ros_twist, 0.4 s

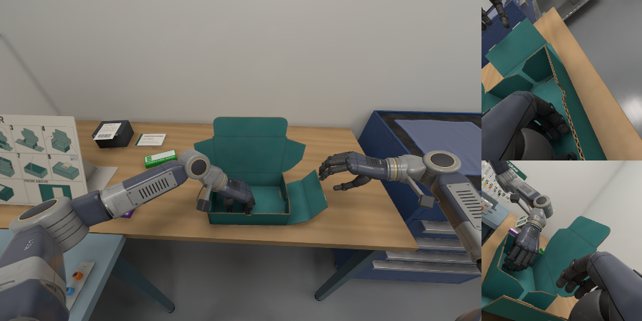R 483 -267 134, 17 56 -81, 23 78 58, 46, tips 15 18 124, 21 77 125, 4 79 125, -13 77 122, -27 79 109. L 459 4 18, 0 1 -100, -5 100 1, 23, tips 15 -28 125, 21 -66 125, 4 -66 125, -12 -66 122, -28 -69 109. Base. Camera 111 -2 587, 71 0 -70, -1 -100 0

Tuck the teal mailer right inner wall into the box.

right_twist: {linear: {x: 0.005, y: -0.088, z: -0.098}, angular: {x: 0.50, y: -0.14, z: -0.01}}
right_gripper: {position: 0.018}
right_thumb: {thumb_x: 0.002, thumb_y: 0.064, thumb_z: -0.013}
right_index: {index_x: -0.003, index_y: -0.028, index_z: -0.006}
right_middle: {middle_x: 0.000, middle_y: -0.013, middle_z: -0.003}
right_ring: {ring_x: 0.000, ring_y: -0.004, ring_z: 0.000}
right_little: {little_x: 0.000, little_y: -0.005, little_z: 0.000}
left_twist: {linear: {x: 0.000, y: 0.000, z: 0.000}, angular: {x: 0.00, y: 0.00, z: 0.00}}
left_gripper: {position: 0.028}
left_thumb: {thumb_x: 0.000, thumb_y: 0.000, thumb_z: 0.000}
left_index: {index_x: 0.003, index_y: 0.000, index_z: 0.001}
left_middle: {middle_x: 0.000, middle_y: 0.000, middle_z: 0.000}
left_ring: {ring_x: 0.000, ring_y: 0.000, ring_z: 0.000}
left_little: {little_x: 0.000, little_y: 0.000, little_z: 0.000}
cmd_vel: {linear: {x: 0.000, y: 0.000}, angular: {z: 0.000}}
